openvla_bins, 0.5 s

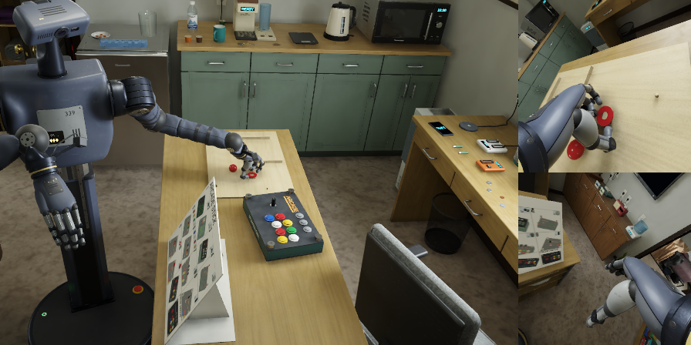R -452 132 1151, -7 83 55, 63 46 -62, 96, tips 15 -12 123, 21 106 124, 4 106 125, -13 107 122, -28 104 102. L -30 15 1994, -7 83 55, -68 36 -63, 30, tips 16 -16 107, 16 -78 107, 6 -43 74, -10 -40 66, -21 -39 59. Base. Camera 1130, 7 -83 -55

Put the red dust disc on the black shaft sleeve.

128 128 128 128 128 128 255 128 128 128 128 128 128 128 128 128 128 128 128 128 128 128 128 128 128 128 128 128 53 129 123 127 128 135 128 128 128 128 128 128 128 128 128 128 128 128 128
